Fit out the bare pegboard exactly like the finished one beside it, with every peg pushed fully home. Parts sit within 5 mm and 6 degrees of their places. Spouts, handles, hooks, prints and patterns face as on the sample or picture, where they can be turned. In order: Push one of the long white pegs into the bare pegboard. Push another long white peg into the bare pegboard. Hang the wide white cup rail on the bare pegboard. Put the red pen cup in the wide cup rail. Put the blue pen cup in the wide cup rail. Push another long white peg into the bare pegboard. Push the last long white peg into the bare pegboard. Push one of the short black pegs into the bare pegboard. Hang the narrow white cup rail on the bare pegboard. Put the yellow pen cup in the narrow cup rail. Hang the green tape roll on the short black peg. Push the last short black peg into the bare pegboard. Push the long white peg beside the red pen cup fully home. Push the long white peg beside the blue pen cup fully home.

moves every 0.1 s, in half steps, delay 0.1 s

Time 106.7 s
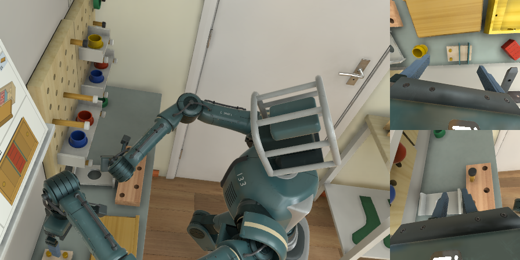C546 R476759442486571569599505514032e532700461 L457729356500600500471500404110e513689307

R498536480491514493500
R499516492
hold
hold
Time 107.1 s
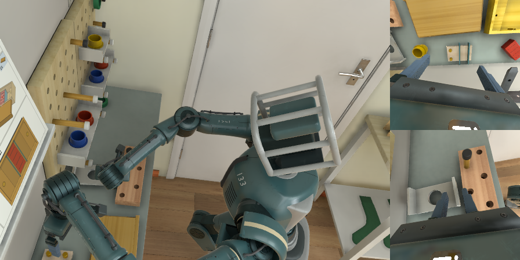C546 R476766438496575566600501505032e531708452 L457729357500600500471500404110e513688307

hold
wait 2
R498498500
hold
hold
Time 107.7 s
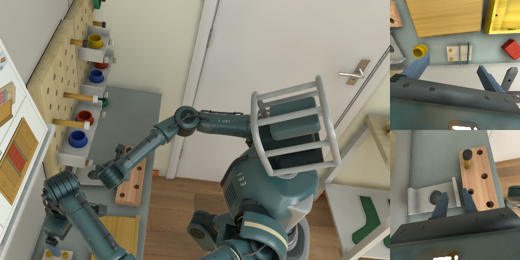C546 R475765438495575566600501505032e531708453 L458729357500600500471500404110e513688307

hold
R499512508502500500490
R498524516
R499534522
R499536524
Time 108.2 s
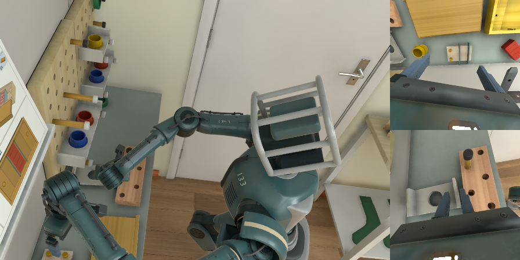C546 R475768440496574567600501505022e531710454 L457729357500600500471500404110e513688307

R499534522
R500528516
R501516508
hold
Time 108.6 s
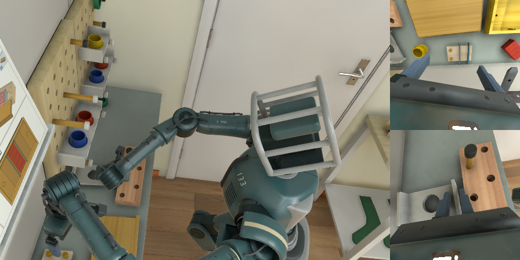C546 R475775444496574567600501506022e531713456 L457729357500600500471500404110e513688307

hold
hold
R500500500500500500478
hold
hold
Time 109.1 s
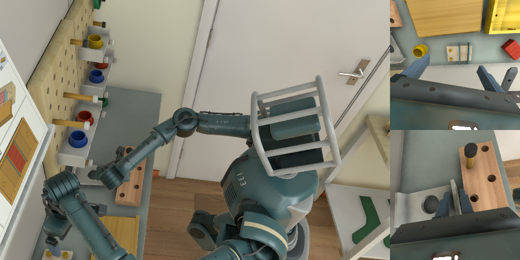C546 R475775444495574567600501506014e531713456 L458729357500600500471500404110e513688307

hold
hold
hold
R500490500
R498470500
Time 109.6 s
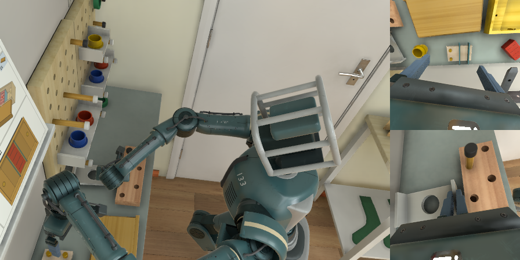C546 R475775444495574567600501506008e531713456 L458729357500600500471500404110e513688307

R504448502500498500500
R518436502500494500500
R534432502500490502500e506436546
R549434502500486502500e511418545
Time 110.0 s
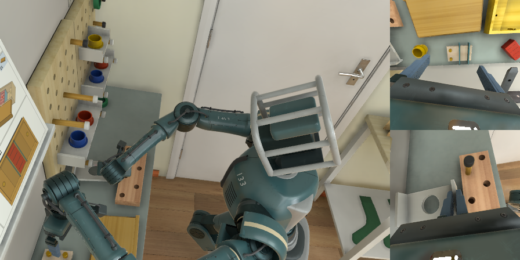C546 R477765445494574566600501509008e531704463 L457729357500600500471500404110e513689307

R563432504500482500500e521396542
R575430507500480500500e533384538
R575424507502476500500e541394541
R567414506502468498500e548408547
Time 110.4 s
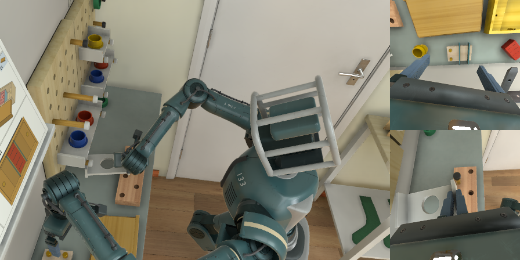C546 R488752445485574565598502520008e535687469 L457729357500600500471500404110e513688307

R547402506500462498500e560404543
R527394507500456500500e566410542
R507388505500454500500e566428546
R489386505500452500500e561450551
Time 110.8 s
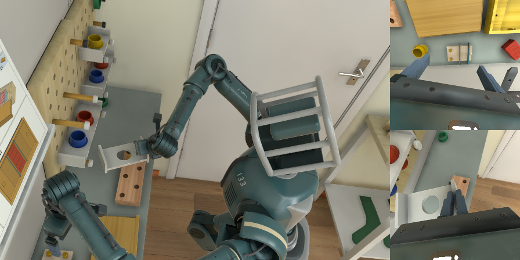C546 R499730447466574558587501550008e550664481 L458729357500600500471500404110e513689307

R476390505500452500500e554466548
R466388504500450502500e550476546
R460392501500452502500e541484539
R454392502500452502500e527498537
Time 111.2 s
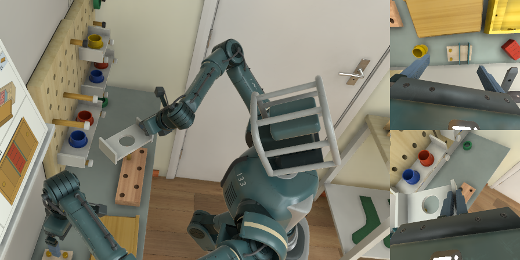C546 R494707448448574543564500577008e560659490 L458729357500600500471500404110e513689307

R448396502500452500500
R438402505500452500500
R426410507498452502500
R417422510498456502500
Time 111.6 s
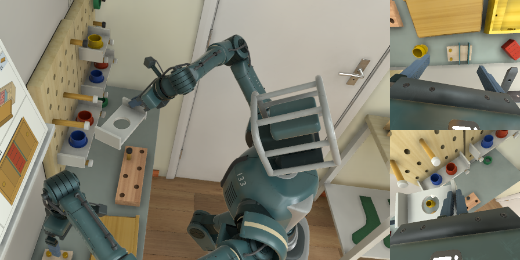C546 R482685449437574523534500594008e562661495 L457729357500600500471500404110e513688307

R405440512500462502500
R395460513500468502500e459518463
R391484515500476502500e452522451
R393502519500484502500e449526444
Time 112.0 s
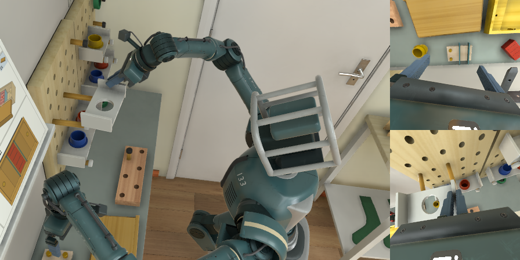C546 R462674451433574505509501600008e553665488 L457729356500600500471500404110e513689307

R409514515500490502500
R435516512
R463512507
R484506502
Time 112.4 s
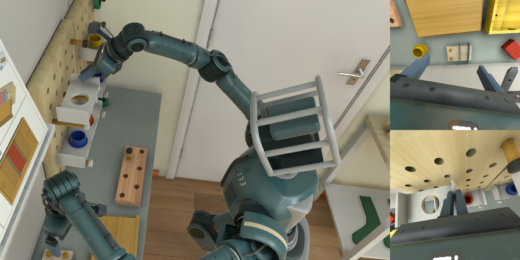C546 R446677455433574501503501600008e546669478 L457729357500600500471500404110e513688307

hold
hold
hold
hold
R496508498498498500500
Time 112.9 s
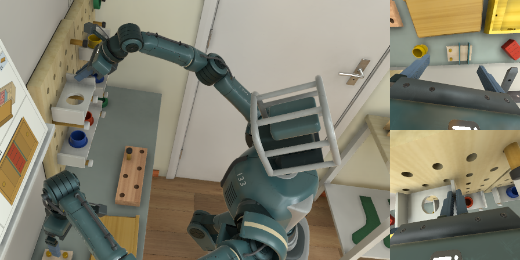C546 R444677455433574502503500600008e545670477 L457729357500600500471500404110e513688307

R492518499496498500500
R492524499
R496522498
R498520498498500500500
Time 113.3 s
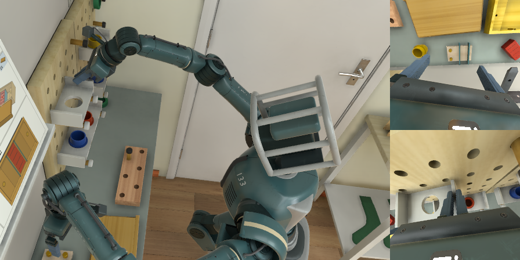C546 R443681455432574500502502600008e545671479 L457729357500600500471500404110e513688307

R500518500
R500510502
hold
hold
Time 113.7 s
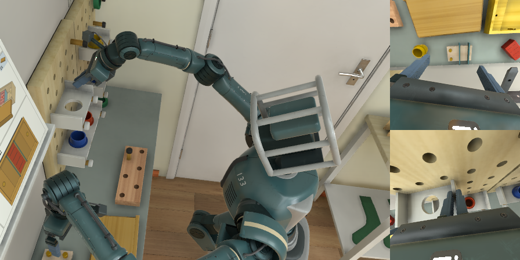C546 R443684455432574500502502600008e544673481 L457729357500600500471500404110e513688307

hold
R502498500500500498540
R502498500500500500540
R500498500500500500540
R502498500500500500540
